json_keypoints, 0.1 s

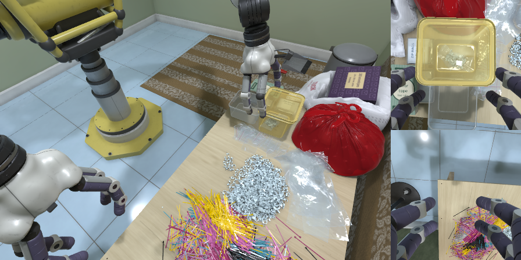R 786 -451 606, 17 2 -98, -14 99 0, 88, tips 30 -57 234, 29 57 235, -29 57 235, -29 -57 235. L 881 275 528, 28 4 -96, 13 -99 0, 168, tips 30 97 233, 29 -97 233, -29 -85 235, -29 85 235. Camera 1078 -365 1080, -45 46 -77, 78 63 -7
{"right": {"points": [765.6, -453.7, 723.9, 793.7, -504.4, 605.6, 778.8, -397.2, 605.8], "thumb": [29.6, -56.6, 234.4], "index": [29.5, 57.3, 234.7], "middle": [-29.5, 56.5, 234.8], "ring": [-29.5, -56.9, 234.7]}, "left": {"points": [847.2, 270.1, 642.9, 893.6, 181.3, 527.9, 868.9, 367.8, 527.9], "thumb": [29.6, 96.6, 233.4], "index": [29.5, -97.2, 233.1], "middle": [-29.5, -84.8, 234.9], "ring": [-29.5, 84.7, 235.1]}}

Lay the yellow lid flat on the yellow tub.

{"right": {"points": [765.5, -453.9, 724.0, 793.6, -504.6, 605.8, 779.0, -397.2, 605.9], "thumb": [29.5, -57.1, 234.2], "index": [29.5, 57.5, 235.1], "middle": [-29.5, 56.8, 234.9], "ring": [-29.5, -56.8, 234.9]}, "left": {"points": [846.9, 270.2, 635.8, 892.5, 188.7, 521.1, 870.0, 360.3, 520.8], "thumb": [29.6, 89.5, 234.4], "index": [29.5, -86.0, 235.1], "middle": [-29.5, -85.1, 234.8], "ring": [-29.5, 85.1, 235.1]}}
